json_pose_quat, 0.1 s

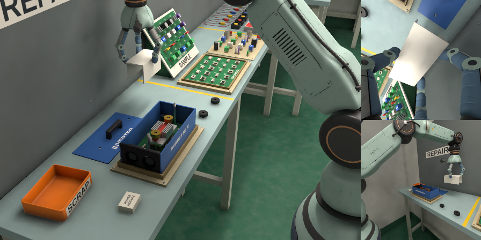R 555 -199 168, -1 1 -100, 100 0 -1, 69, tips 0 -47 147, 35 20 146, -34 20 146. Base. Camera 48 700 613, 33 -77 -54, -92 -39 0
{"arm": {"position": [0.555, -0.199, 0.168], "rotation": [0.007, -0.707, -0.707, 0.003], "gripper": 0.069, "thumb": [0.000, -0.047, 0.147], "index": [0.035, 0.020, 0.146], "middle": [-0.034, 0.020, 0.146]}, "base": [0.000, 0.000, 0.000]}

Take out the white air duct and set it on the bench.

{"arm": {"position": [0.580, -0.229, 0.144], "rotation": [0.003, -0.708, -0.707, 0.002], "gripper": 0.054, "thumb": [0.000, -0.036, 0.145], "index": [0.032, 0.013, 0.145], "middle": [-0.031, 0.013, 0.145]}}
